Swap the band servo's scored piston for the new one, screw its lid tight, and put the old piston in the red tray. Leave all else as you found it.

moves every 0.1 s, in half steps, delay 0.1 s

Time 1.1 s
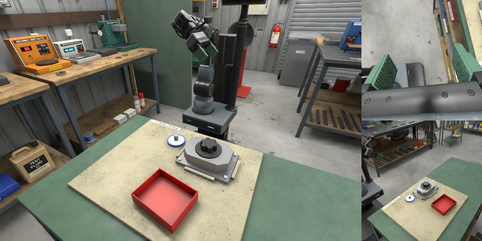C533 R530546447561566457445496416094e541537538

hold
B504500500
B514500501
B527500503
B539500505
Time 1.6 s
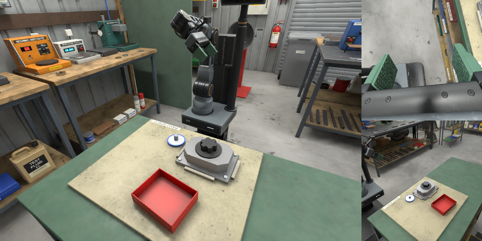C533 R527546442561566457445496416094e538537533

B549500506
B557500507
B562500507
B563501507
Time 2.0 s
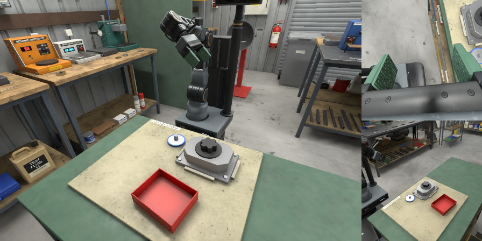C533 R516546422562566458447496415094e525537513

B560501507
B554500506
B546500503
B535500504
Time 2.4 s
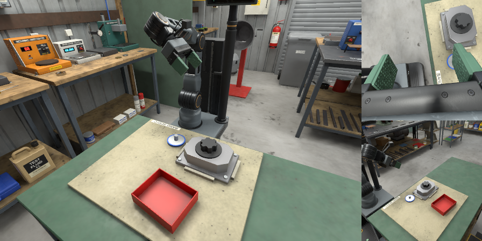C533 R506546401563566459448496414094e513537493

B522500503
hold
hold
hold
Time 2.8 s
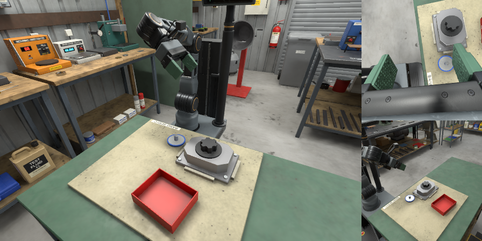C533 R504546397563566460449496414094e511537488

hold
hold
R501502497501500502482
R505510487503500505500
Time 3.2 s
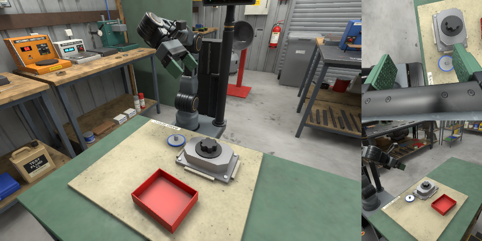C533 R504546397563567460449496414094e510537488

R507520474508500512500
R514536455512500521500
R517546440516500528500
R519554430520500532500
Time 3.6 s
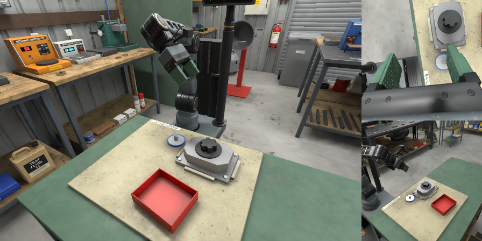C533 R506553388552578466450497414076e506537482

R520556428521500534500
R521558425521500534500
R522556427521502534500
R522556427519502535500
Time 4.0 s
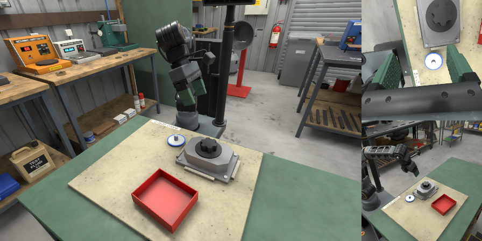C533 R510565372530593481450499413076e504538463

R520554428519500535500
R519552430520500532500
R518548438519500529500
R513536454512500521500
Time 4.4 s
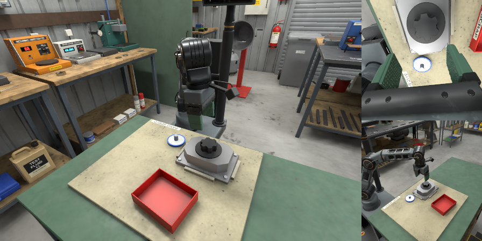C533 R515577357507600496450500413076e507545442

R507522470507500514500
R504510485504500507500
hold
hold
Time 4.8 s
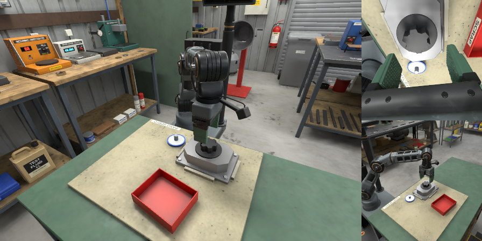C533 R516580353500600500450500413076e509549435

hold
R504514503
R507528505500498500500
R510536506500496500500
R510538506
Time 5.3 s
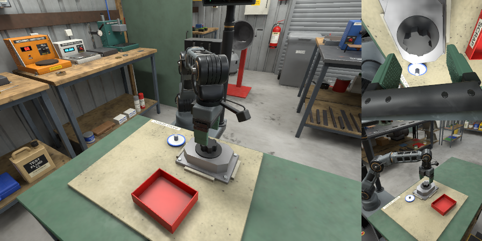C533 R517584354500600500451500413076e509548437

R506538504
R503534501
R500530500
R499524503
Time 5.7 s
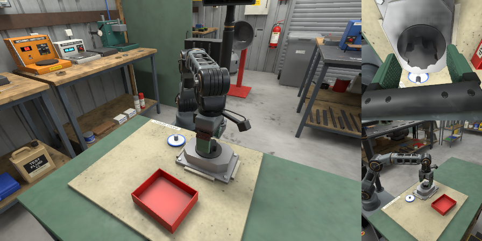C533 R518592354500600500452500412076e509547438

R499514503
R500504500
hold
R500500500500500500460
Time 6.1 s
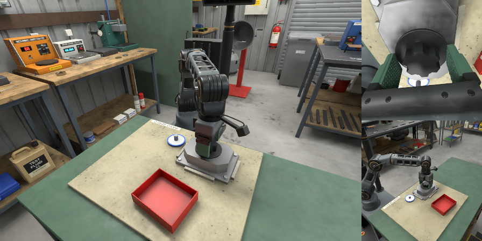C533 R518594354500600500452500412076e509547439

R500500500500500500460
R500500500500500500460
R500500500500500500460
R498500501500500500460
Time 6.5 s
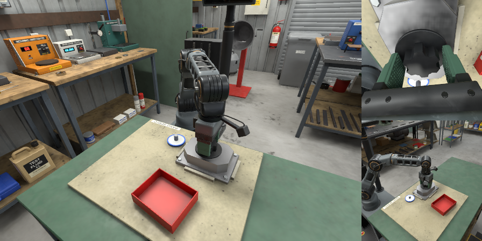C533 R518594354500600500452500412055e509547439

R498498501500500500460
R500498500500500500490
R500498500500500500490
R500498500500500500490
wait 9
R500496500500452500500
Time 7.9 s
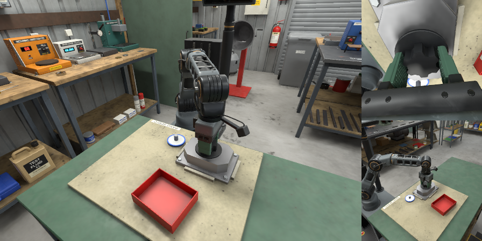C533 R518594354500600500452500412051e509547439

R500496500500406500500
R500496500501388502500
R500496500501386502500
R501496502501386502500
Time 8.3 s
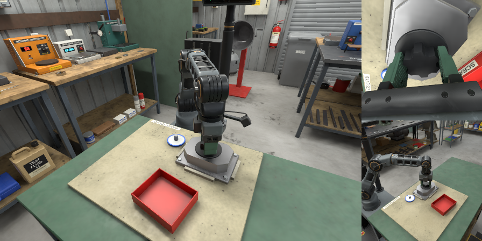C533 R518594354500600500525500403051e509547438

R501496502501388502500
R501496502501388502500
R501496502501388502500
R501496502500388500500
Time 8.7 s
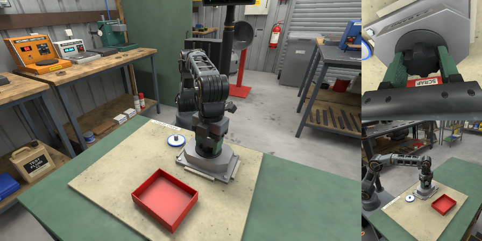C533 R518594354500600500589500454051e509547438

R499496503500388500500
R499496503498388501500
R499496503498388501500
R499498503498386501500
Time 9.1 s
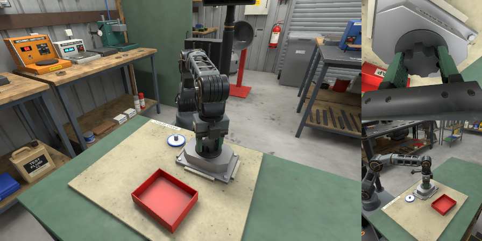C533 R518594354500600500594500535051e509547438

R499498503498386501500
R498498501498388501500
R498498501498388501500
R498498501498388501500
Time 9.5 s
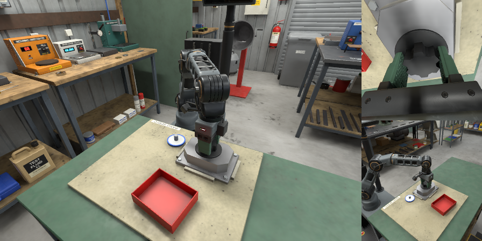C533 R518594354500600500537500593051e510547438

R498498501498388501500
R498498501498388501500
R497498499498388501500
R497498499498388501500
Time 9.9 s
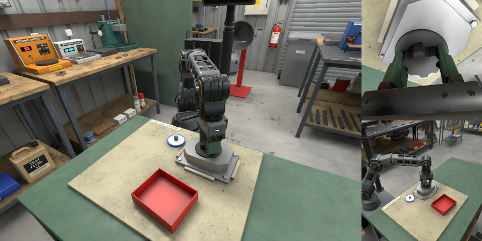C533 R518594354500600500456500590051e510547438

R497498499498388501500
R499498498500388500500
R499498498500394500514
R499498498500432500500
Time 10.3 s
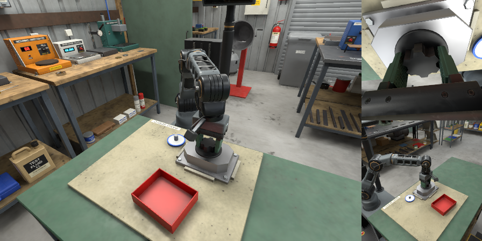C533 R518594354500600500404500529051e510547438

hold
hold
hold
R502500499500500500500
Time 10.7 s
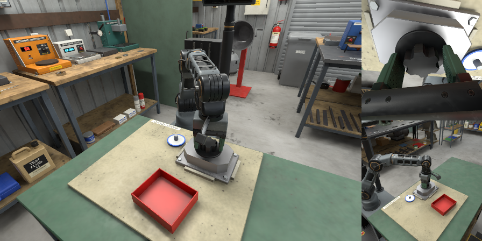C533 R518594354500600500402500518065e510547438

R502500499500508500500
R500500500500546500500
R498500501500588500500
R498500501500608500500
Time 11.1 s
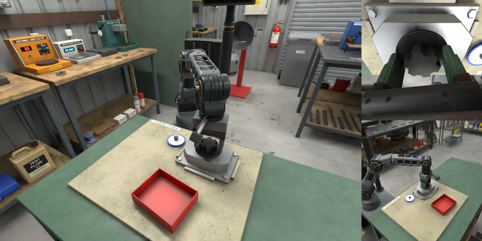C533 R518594354500600500413500549065e510547438

R500500500498614501500
R500500500498614501500
R500500500500612500500
R500500500499612498500
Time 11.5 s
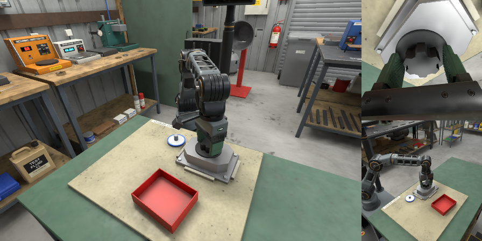C533 R518594354500600500479500598065e510547438

R500500500499612498500
R498498501500612500500
R498500501500612500500
R500500500500612500500
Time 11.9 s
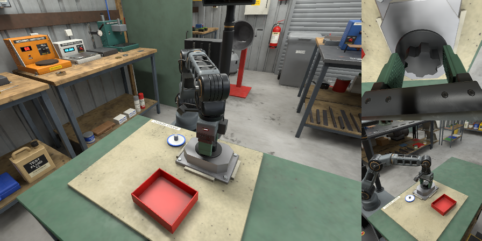C533 R518594354500600500558500581065e510547438

R500500500500612500500
R500500500500612500500
R500500500499612498500
R500498500499612498500
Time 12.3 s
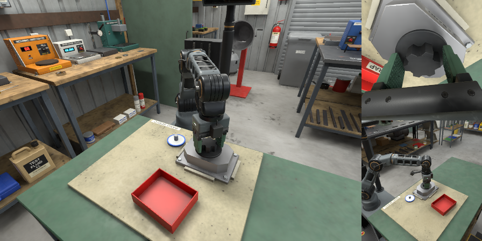C533 R518594354500600500599500511065e510547438

R500500500500614500500
R500500500500612500500
R500500500500612500500
R500500500499614498500
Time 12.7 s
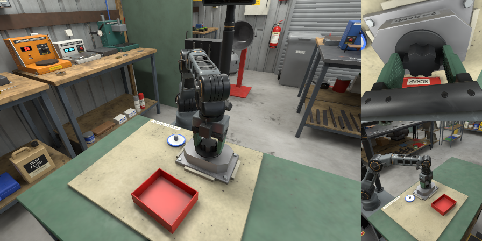C533 R518594354500600500575500434065e510547438

R500500500499606498500
R500498500500566500500
R500498500500524500500
R500500500
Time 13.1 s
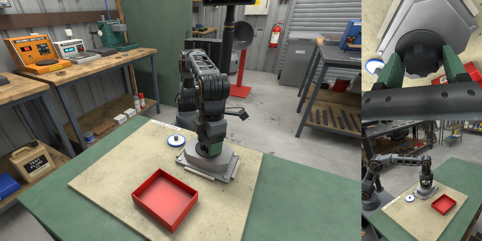C533 R518593354500600500533500406065e510547438

R498500501500500500460
R500500500500500500460
R500500500500498500460
hold
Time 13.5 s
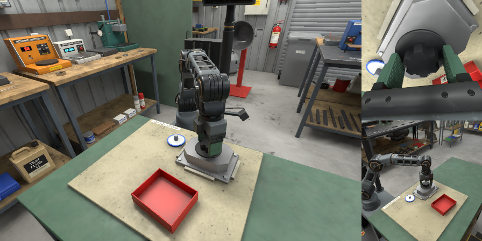C533 R518594354500600500533500406059e510547438

R500500500500500500460
R500500500500500500460
R500500500500500500490
R500500500500500500490
R500500500500500500490
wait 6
R500502500
hold
hold
R500502500500454500500
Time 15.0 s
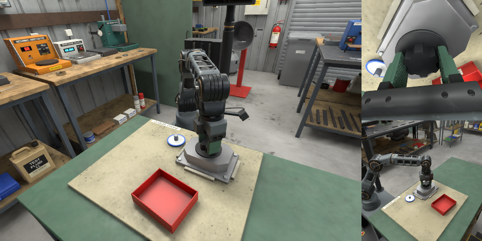C533 R518594354500600500533500406051e510547438

R500502500500408500500
R500502500500388500500
R500502500500388500500
R500502500500388500500
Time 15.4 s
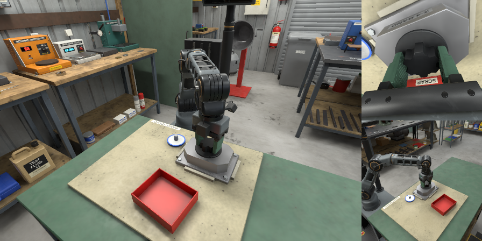C533 R518593354500600500588500453051e510547438

R500502500500386500500
R500502500500386500500
R500502500500386500500
R500502500500386500500
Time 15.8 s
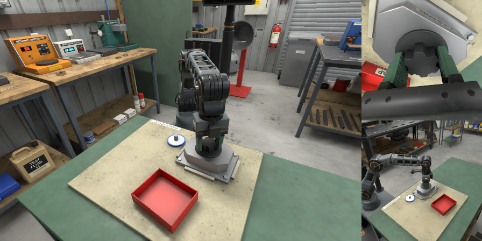C533 R518593354500600500594500535051e509547438

R500502500501386502500
R500502500501386502500
R500502500500386500500
R500502500500386500500
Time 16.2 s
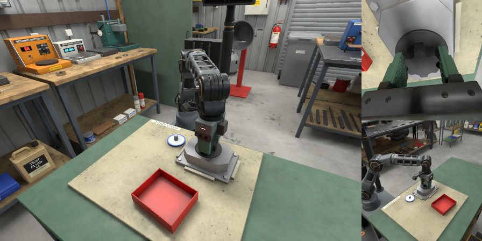C533 R518593354500600500537500593051e510547438

R500502500500388500500
R500502500500386500500
R500502500500386500500
R500502500500386500500
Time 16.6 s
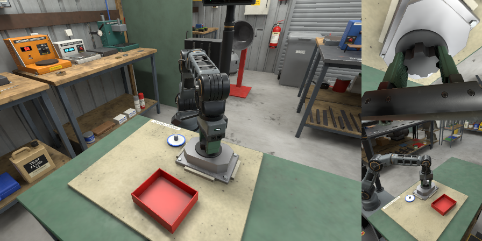C533 R518593354500600500455500590051e510547438

R500502500500388500500
R500502500500386500500
R500502500500394500514
R500502500500434500500
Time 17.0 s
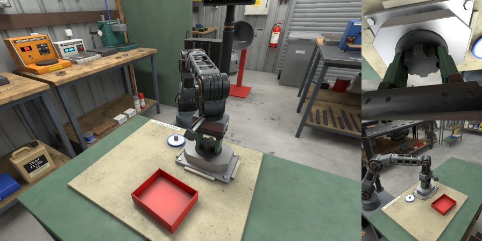C533 R518593354500600500404500529051e510547438

R500502500500474500500
hold
hold
hold
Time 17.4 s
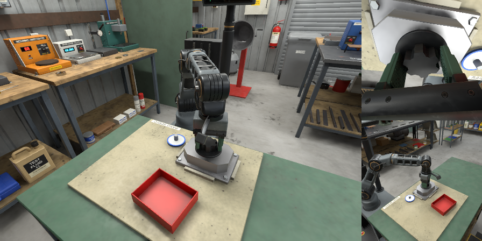C533 R518594354500600500402500518065e510547438

R500500500500508500500
R500500500500540500500
R500500500500576500500
R500500500500598500500
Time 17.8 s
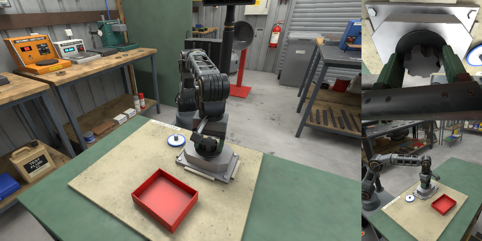C533 R518594354500600500411500545065e510547438

R500500500500608500500
R498500501500612500500
R498500501500614500500
R500500500500612500500
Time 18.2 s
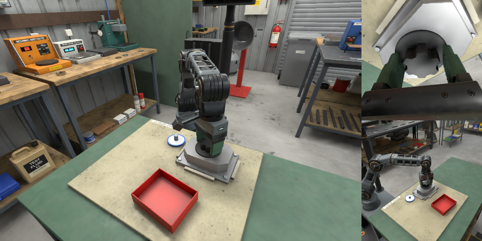C533 R518594354500600500473500596065e509547438

R500500500500612500500
R500500500500612500500
R500500500500612500500
R500500500500612500500
